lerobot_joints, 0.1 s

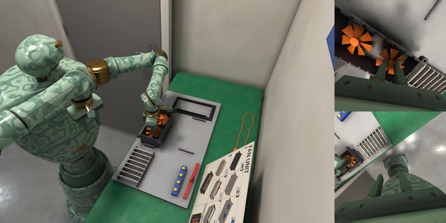R joints 132 9 -86 108 -91 107 -111, 312 30 293, 0 1 -100, -4 -100 -1, 40. L joints 95 71 -94 132 -128 103 66, 368 292 77, -1 0 -100, 61 -79 0, 21. Torso joints 293. Camera 887 -198 918, -46 53 -71, 76 65 -1
{"right_j1.pos": 131.8, "right_j2.pos": 8.7, "right_j3.pos": -85.5, "right_j4.pos": 108.3, "right_j5.pos": -90.7, "right_j6.pos": 106.7, "right_j7.pos": -111.0, "right_grip.pos": 36, "left_j1.pos": 95.2, "left_j2.pos": 71.4, "left_j3.pos": -93.5, "left_j4.pos": 131.9, "left_j5.pos": -127.7, "left_j6.pos": 103.4, "left_j7.pos": 66.1, "left_grip.pos": 19, "t1.pos": 293.1}

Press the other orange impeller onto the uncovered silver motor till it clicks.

{"right_j1.pos": 131.8, "right_j2.pos": 8.7, "right_j3.pos": -85.5, "right_j4.pos": 108.2, "right_j5.pos": -90.7, "right_j6.pos": 106.7, "right_j7.pos": -111.0, "right_grip.pos": 36, "left_j1.pos": 94.8, "left_j2.pos": 71.3, "left_j3.pos": -93.7, "left_j4.pos": 131.7, "left_j5.pos": -127.9, "left_j6.pos": 102.9, "left_j7.pos": 66.2, "left_grip.pos": 0, "t1.pos": 293.1}
